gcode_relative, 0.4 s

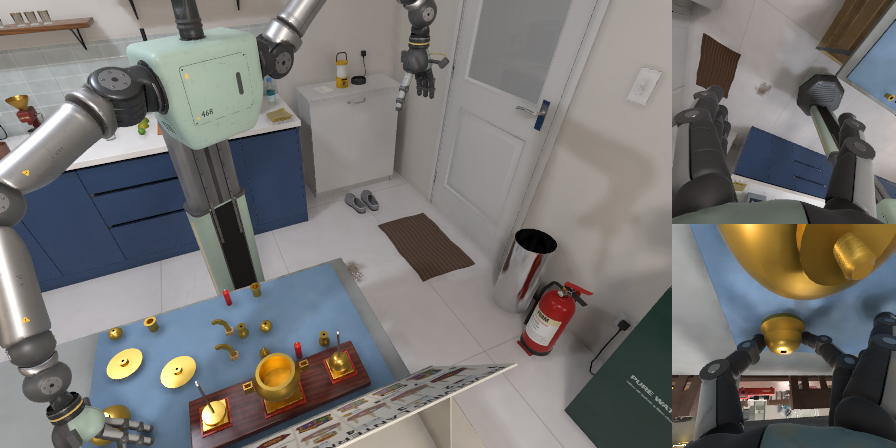R 473 -664 35, 46 -8 -88, 17 99 0, 38, tips 0 -29 145, 23 97 134, 0 26 146, -23 96 135. L 455 470 517, 0 0 -100, 0 -100 0, 126, tips 0 76 145, 23 -74 147, 0 -74 147, -23 -74 147. Base. Camera 1039 -488 906, -55 55 -63, 73 68 -3

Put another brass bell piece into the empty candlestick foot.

T1 G91 G1 X0.9 Y2.7 Z17.0 A0.0 B-0.3 C0.5 S22.3
T1 M100 (thumb) 0.0 1.5 -1.2
T1 M100 (index) 0.0 -5.1 3.8
T1 M100 (middle) 0.0 -1.2 -0.6
T1 M100 (ring) 0.0 -6.3 4.0
